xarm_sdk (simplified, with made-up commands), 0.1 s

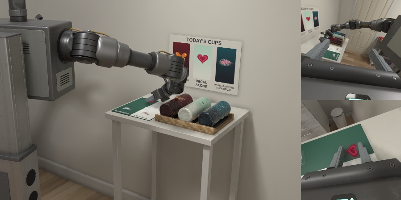R 657 -337 12, 35 75 -56, 91 -42 0, 38. L 482 95 343, -20 -98 -7, -98 20 2, 110. Base. Camera -1192 -873 640, 91 27 -31, 28 -96 1
right.set_servo_cartesian([656.9, -336.9, 12.2, -179.8, -55.9, 64.9])
right.set_gripper_position(290)
left.set_servo_cartesian([481.7, 94.6, 342.6, 162.1, -85.8, -83.6])
left.set_gripper_position(850)
base.move(0.0, 0.0, 0.0)

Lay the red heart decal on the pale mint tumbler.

right.set_servo_cartesian([654.4, -340.3, 30.0, -179.8, -55.9, 65.4])
right.set_gripper_position(267)
left.set_servo_cartesian([481.9, 94.6, 342.3, 162.2, -85.8, -83.7])
base.move(0.1, 0.0, 0.0)
